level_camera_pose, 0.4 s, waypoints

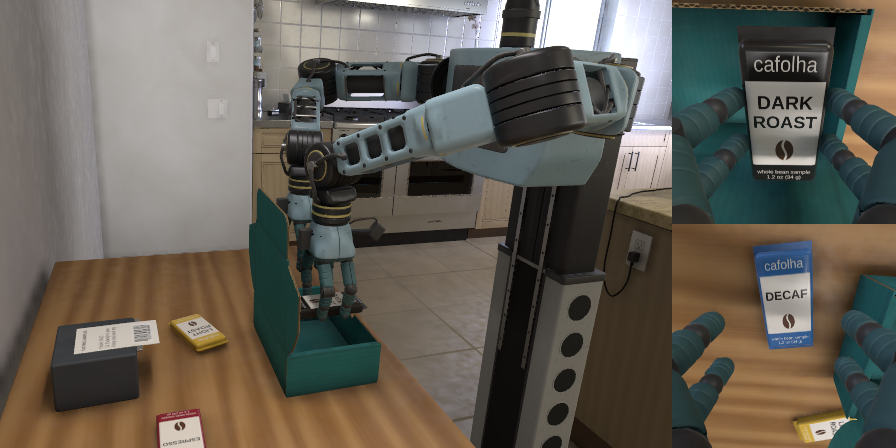R -51 380 1022, 0 100 0, 41 0 -91, 76, tips 19 -47 131, 19 46 131, -19 46 131, -19 -46 131. L 4 363 774, -1 100 0, 36 0 -93, 51, tips 19 34 131, 19 -33 131, -19 -33 131, -19 34 131. Base. Camera 484, 2 29 96, 100 -5 0
R487595505500600500541500409076t500500500i500500500m500500500r500500500 L501591444499600500536500407051t500500500i500500500m500500500r500500500 B500500500

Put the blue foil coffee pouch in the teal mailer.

R488617505500600500550500413078i500501500m500501500r500499500 L501591444499600500536500407036t500499500i500503499m500503500r500496499
